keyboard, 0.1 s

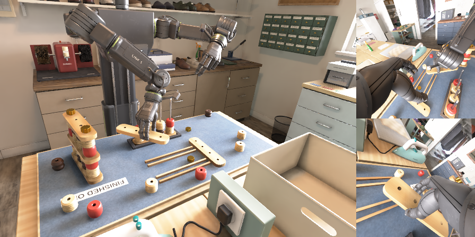R -85 393 650, 0 100 0, -36 0 -93, 44, tips 12 11 105, 20 68 105, 5 68 105, -8 35 48, -18 34 44. L 88 184 789, -46 89 3, 7 0 100, 57, tips 12 -4 105, 20 -74 105, 5 -74 105, -8 -34 55, -18 -33 50. Base. Camera 526, 2 45 89, 100 -5 0

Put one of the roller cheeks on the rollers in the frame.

R> d7 r11 w15 q6 x15
